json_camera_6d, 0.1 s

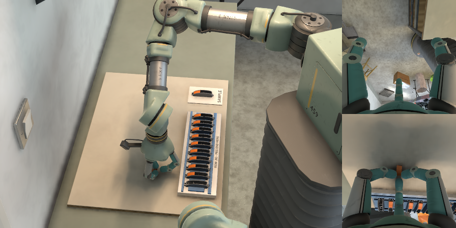R -38 168 1619, 1 71 71, 51 -61 60, 11, tips 0 -14 132, 12 7 132, -11 7 131. L 57 354 1065, 1 70 71, -31 -68 67, 142, tips 0 82 147, 71 -41 147, -71 -41 147. Base. Camera 2113, -1 -70 -71
{"right": {"position": [-0.038, 0.168, 1.619], "rotation": [-0.860, -0.356, 0.366, 0.510, -0.612, 0.604], "gripper": 0.011, "thumb": [0.000, -0.014, 0.132], "index": [0.012, 0.007, 0.132], "middle": [-0.011, 0.007, 0.131]}, "left": {"position": [0.057, 0.354, 1.065], "rotation": [-0.951, 0.227, -0.210, -0.309, -0.676, 0.669], "gripper": 0.142, "thumb": [0.000, 0.082, 0.147], "index": [0.071, -0.041, 0.147], "middle": [-0.071, -0.041, 0.147]}, "base": [0.000, 0.000, 0.000]}

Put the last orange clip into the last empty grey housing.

{"right": {"position": [-0.018, 0.156, 1.592], "rotation": [-0.860, -0.370, 0.352, 0.510, -0.637, 0.577], "gripper": 0.007, "thumb": [0.000, -0.012, 0.132], "index": [0.009, 0.005, 0.132], "middle": [-0.010, 0.005, 0.132]}, "left": {"position": [0.057, 0.354, 1.065], "rotation": [-0.951, 0.226, -0.210, -0.309, -0.676, 0.669], "gripper": 0.142, "thumb": [0.000, 0.082, 0.147], "index": [0.071, -0.041, 0.147], "middle": [-0.071, -0.041, 0.147]}, "base": [0.000, 0.000, 0.000]}
